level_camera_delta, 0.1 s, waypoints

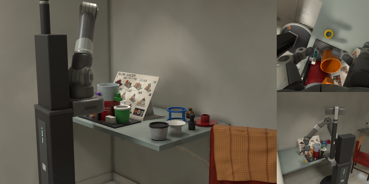R -381 460 2360, -2 100 0, 45 1 89, 54, tips 0 -40 163, 30 125 157, 0 38 164, -30 121 160. Base. Camera 1317, 0 17 98, 100 1 0

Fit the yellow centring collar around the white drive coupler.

R485546537500520498502t500500500i500500500m500500500r500505496 B501500500
